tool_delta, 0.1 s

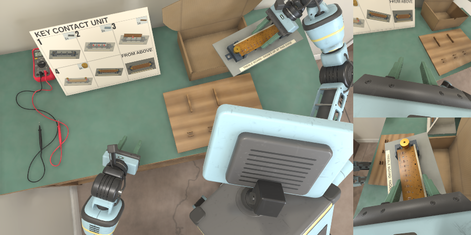R 319 841 516, -57 76 -32, -50 -1 87, 53. L -151 894 135, 21 64 74, 96 1 -28, 45. Base. Camera 1049, 1 97 24, 100 -1 0

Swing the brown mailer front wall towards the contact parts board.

R505498494500501500490 L499500498500500500500 B501503502
